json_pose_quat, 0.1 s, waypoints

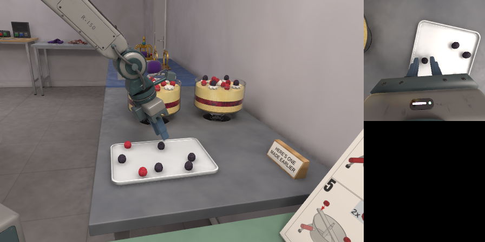R 518 -254 58, 35 -20 -91, -49 -87 0, 29. Base. Camera -53 -604 360, 83 42 -37, 46 -89 4
{"arm": {"position": [0.518, -0.254, 0.058], "rotation": [0.054, 0.947, -0.247, 0.200], "gripper": 0.029}, "base": [0.000, 0.000, 0.000]}

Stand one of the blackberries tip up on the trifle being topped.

{"arm": {"position": [0.519, -0.253, 0.026], "rotation": [0.054, 0.947, -0.246, 0.199]}, "base": [0.000, 0.000, -0.001]}
